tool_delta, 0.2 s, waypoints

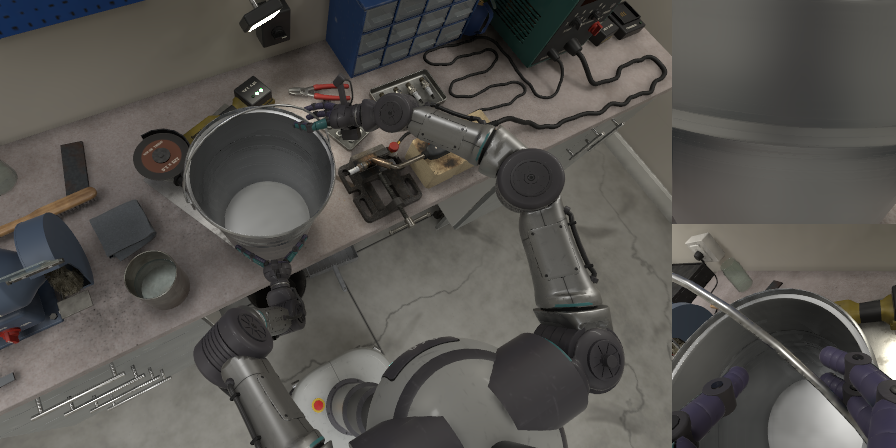R 10 614 444, -85 49 22, 42 36 83, 35, tips 0 -24 96, 8 23 97, -8 22 97. L -46 829 292, -21 9 97, 98 0 21, 83, tips 0 69 83, 8 -71 81, -8 -69 84. Camera 947, 10 92 37, 99 -11 0

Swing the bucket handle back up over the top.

R496486485500494484499t500499501i500500500m500499500 L500501500500500499500t500499501i500501501m500501501
